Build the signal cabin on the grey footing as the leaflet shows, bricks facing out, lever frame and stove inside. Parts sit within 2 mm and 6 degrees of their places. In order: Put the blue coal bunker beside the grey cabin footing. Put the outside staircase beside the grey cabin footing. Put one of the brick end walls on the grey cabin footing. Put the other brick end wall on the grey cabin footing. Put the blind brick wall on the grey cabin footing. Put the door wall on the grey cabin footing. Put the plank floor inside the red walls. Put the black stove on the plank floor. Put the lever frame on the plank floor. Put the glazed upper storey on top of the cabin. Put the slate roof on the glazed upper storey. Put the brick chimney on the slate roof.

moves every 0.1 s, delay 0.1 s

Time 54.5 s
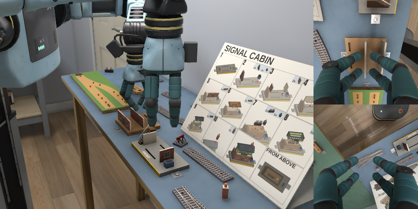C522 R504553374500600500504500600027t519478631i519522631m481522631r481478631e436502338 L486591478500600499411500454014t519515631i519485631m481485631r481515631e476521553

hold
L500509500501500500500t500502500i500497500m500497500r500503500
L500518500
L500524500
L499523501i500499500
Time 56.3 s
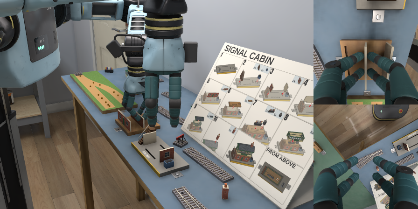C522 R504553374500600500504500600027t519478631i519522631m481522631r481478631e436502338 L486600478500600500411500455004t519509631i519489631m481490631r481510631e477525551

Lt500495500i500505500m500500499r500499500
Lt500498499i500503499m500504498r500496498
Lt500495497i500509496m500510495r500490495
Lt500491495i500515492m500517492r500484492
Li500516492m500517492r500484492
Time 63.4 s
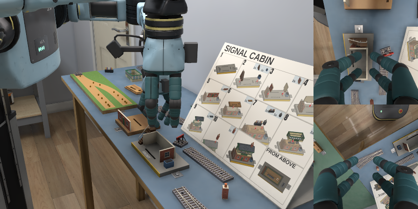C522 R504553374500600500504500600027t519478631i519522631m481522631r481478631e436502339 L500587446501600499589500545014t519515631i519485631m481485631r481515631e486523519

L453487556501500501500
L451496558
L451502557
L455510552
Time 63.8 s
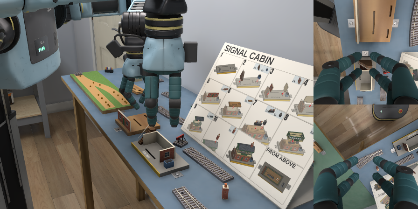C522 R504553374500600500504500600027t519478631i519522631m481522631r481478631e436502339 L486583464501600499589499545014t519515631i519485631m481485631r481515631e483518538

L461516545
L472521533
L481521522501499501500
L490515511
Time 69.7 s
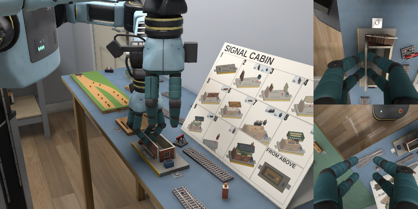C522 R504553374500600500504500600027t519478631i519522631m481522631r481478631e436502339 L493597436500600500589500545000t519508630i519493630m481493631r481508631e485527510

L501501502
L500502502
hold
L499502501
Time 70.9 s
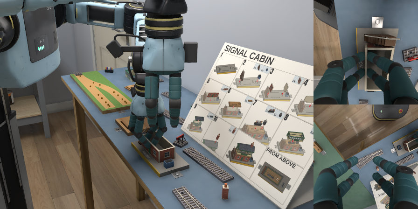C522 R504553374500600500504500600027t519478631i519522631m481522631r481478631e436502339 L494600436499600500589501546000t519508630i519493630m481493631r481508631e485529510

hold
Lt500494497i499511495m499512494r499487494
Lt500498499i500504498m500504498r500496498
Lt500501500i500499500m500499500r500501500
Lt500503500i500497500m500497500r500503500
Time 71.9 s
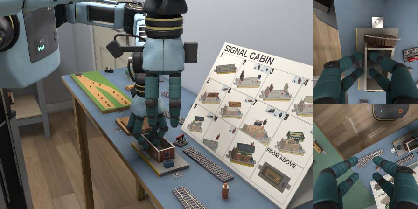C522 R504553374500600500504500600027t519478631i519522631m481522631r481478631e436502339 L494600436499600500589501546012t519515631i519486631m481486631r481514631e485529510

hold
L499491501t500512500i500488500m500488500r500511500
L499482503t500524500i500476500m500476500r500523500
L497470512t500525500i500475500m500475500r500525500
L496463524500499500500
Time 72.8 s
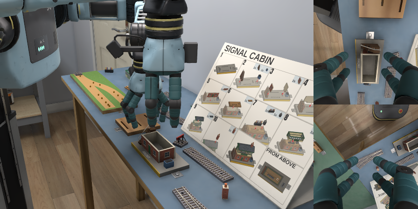C522 R504553374500600500504500600027t519478631i519522631m481522631r481478631e436502339 L493586447500600499588501547066t519541631i519460631m481459631r481541631e486521523

L488489577501498501500
L487493577501498501500
L487495577501498501500
L487496577501498501500
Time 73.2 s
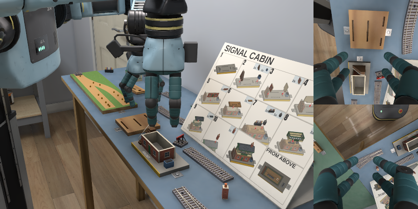C522 R504553374500600500504500600027t519478631i519522631m481522631r481478631e436502339 L489582472500600499587501549067t519542631i519459631m481459631r481541631e479518548

L487498577501498501500
L487499577501498500500
L487501577501498500500
L487502577501497500500
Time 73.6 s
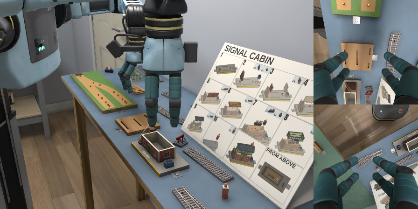C522 R504553374500600500504500600027t519478631i519522631m481522631r481478631e436502338 L486581497500600499586501551067t519542631i519459631m481459631r481541631e461519571

L487503577
L487504577502498501500
L488506576502498501500
L488508576
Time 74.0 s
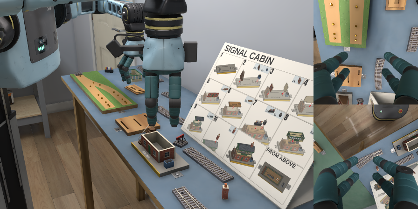C522 R504553375500600500504500600027t519478631i519522631m481522631r481478631e436502339 L482582523500600498585501553067t519542631i519459631m481459631r481541631e435521584

Re501500500 L488512576501498500500e435505503
L487517574501498500500e444505498
L488523567501498500500e456505496
L489528558
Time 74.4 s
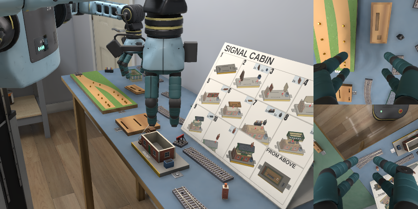C522 R504553375500600500504500600027t519478631i519522631m481522631r481478631e436502339 L479585548500600499584501554067t519542631i519459631m481459631r481541631e412523587

L492529544
L494526530502499500500
L496518516
L497509507
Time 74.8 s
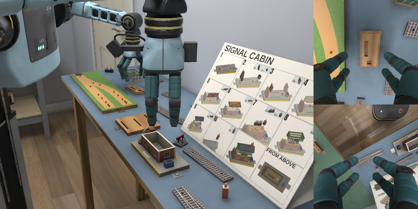C522 R504553375500600500504500600027t519478631i519522631m481522631r481478631e436502339 L476595564500600499583501555067t519542631i519459631m481459631r481541631e404523585

hold
hold
hold
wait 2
L499500499
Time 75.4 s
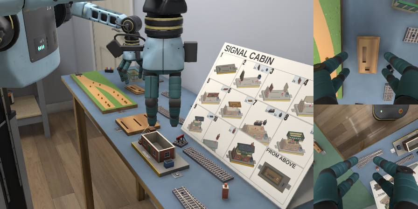C522 R504553375500600500504500600027t519478631i519522631m481522631r481478631e436502339 L476597566500600500583500556067t519542631i519459631m481459631r481541631e404523585

hold
hold
L499499499
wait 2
L503511499499501500500
L506523498
L506531498500502500500
L503530499
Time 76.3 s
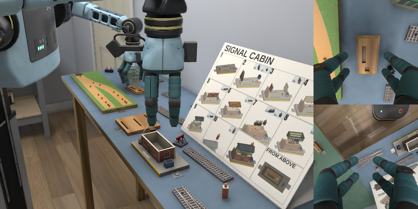C522 R504553375500600500504500600027t519478631i519522631m481522631r481478631e436502339 L477600566500600499583501555067t519542631i519459631m481459631r481541631e406523586

L500520500
L499510500500500499500
hold
hold
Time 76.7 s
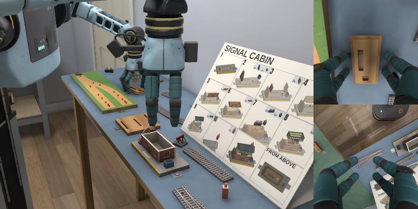C522 R504553375500600500504500600027t519478631i519522631m481522631r481478631e436502339 L478608565500600500584500554067t519542631i519459631m481459631r481541631e410523586

hold
hold
Lt500495500i500505500m500505500r500495500
hold
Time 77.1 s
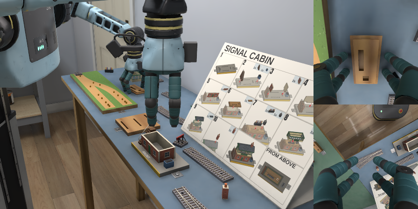C522 R504553375500600500504500600027t519478631i519522631m481522631r481478631e436502339 L478608565500600500584500554067t519542631i519459631m481459631r481542631e410523586

hold
Lt500495500i500505500m500505500r500495500
Lt500495500i500505500m500505500r500495500
Li500505500m500505500
Lt500495500i500505500m500505500r500495500
Lt500495500i500505500m500505500r500495500
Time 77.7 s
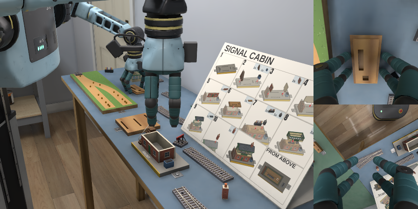C522 R504553374500600500504500600027t519478631i519522631m481522631r481478631e436502339 L478608565500600500584500554054t519536631i519465631m481464631r481535631e410523586

Lt500495500i500505500m500505500r500495500
Lt500495500i500501500m500505500r500495500
Lt500500499m500505500r500499500
Lt500498500i500503500m500503500r500497500
Lt500497499i500505499m500505499r500495499
Lt500497500
hold
Lm500504500
Li500504500
Lr500496500
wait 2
L499495500
L499487499
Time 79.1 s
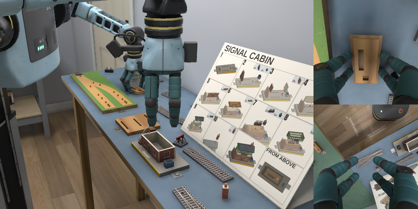C522 R504553374500600500504500600027t519478631i519522631m481522631r481478631e436502339 L478608565500600500584500554051t519534631i519467631m481467631r481534631e410523586

L500475495
L500466489e493501499
L503461478500501500500e500503500
L505462468
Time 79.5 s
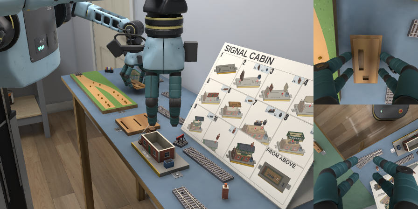C522 R504553375500600500504500600027t519478631i519522631m481522631r481478631e436502339 L478600563500600500584500554051t519534631i519467631m481467631r481534631e408523586

L507467458
L509473452500501500500
L509479448
L509483446499502500500
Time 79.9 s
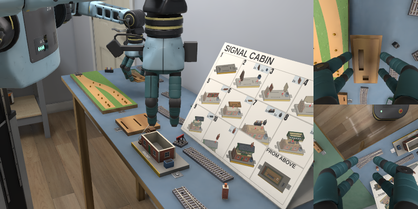C522 R504553375500600500504500600027t519478631i519522631m481522631r481478631e436502339 L481589549500600500584500554051t519534631i519467631m481467631r481534631e413523587

L509487445
L509489444
L509492444499501500500
Re501500500 L509493444e557492484
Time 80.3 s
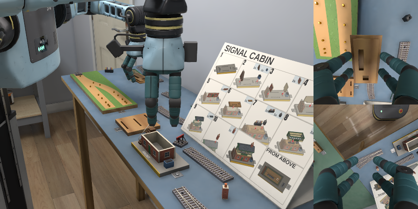C522 R504553375500600500504500600027t519478631i519522631m481522631r481478631e436502339 L484585531500600500585500552051t519534631i519467631m481467631r481534631e428522586

L509494444499502500500
L510495444
L510496444
L509497444499501500500
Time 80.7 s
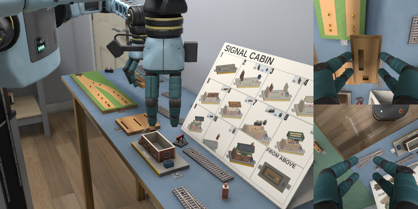C522 R504553375500600500504500600027t519478631i519522631m481522631r481478631e436502338 L488583512500600500586500551051t519534631i519467631m481467631r481534631e448519579

L509498444499502500500
L509498444e547495457
L510499444499502499500
L510500444
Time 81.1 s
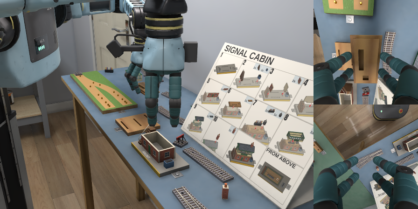C522 R504553375500600500504500600027t519478631i519522631m481522631r481478631e436502338 L491582493499600500587500549051t519534631i519467631m481467631r481534631e465518567

L510500444499501499500
L510501444499501499500
L510501444
L510502444499501499500
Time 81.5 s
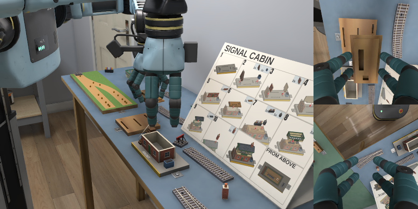C522 R504553374500600500504500600027t519478631i519522631m481522631r481478631e436503338 L494582474500600500588500548051t519534631i519467631m481467631r481534631e477518551

L510503444499501499500
L510504444499502499500
L510506445
L510507446
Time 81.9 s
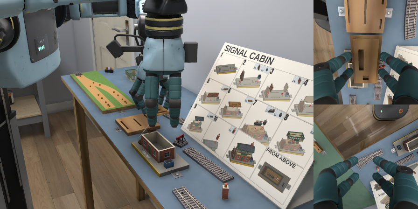C522 R504553374500600500504500600027t519478631i519522631m481522631r481478631e436503338 L498584455500600501588500547051t519534631i519467631m481467631r481534631e484519532

L509510450
L508512455499501499500
L506514464
L505513474
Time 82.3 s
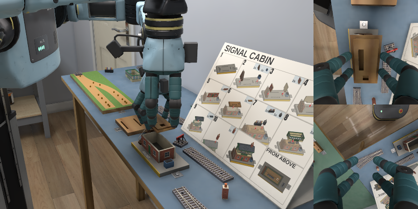C522 R504553374500600500504500600027t519478631i519522631m481522631r481478631e436502338 L501587438500600501589500546051t519534631i519467631m481467631r481534631e486522514

L503509486
L502505495
hold
hold
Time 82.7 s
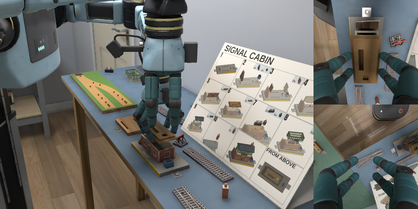C522 R504553374500600500504500600027t519478631i519522631m481522631r481478631e436502338 L502590433500600500589500546051t519534631i519467631m481467631r481534631e485524507

hold
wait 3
L499499503
hold
hold
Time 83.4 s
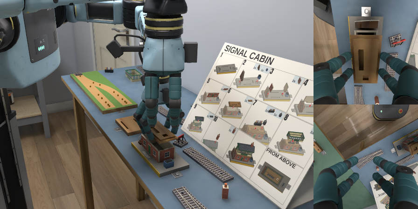C522 R504553374500600500504500600027t519478631i519522631m481522631r481478631e436502338 L502590433500600500589500546051t519534631i519467631m481467631r481534631e485524507

hold
hold
L498503502502500499500
L497507504504500497500
L497509505506500496500
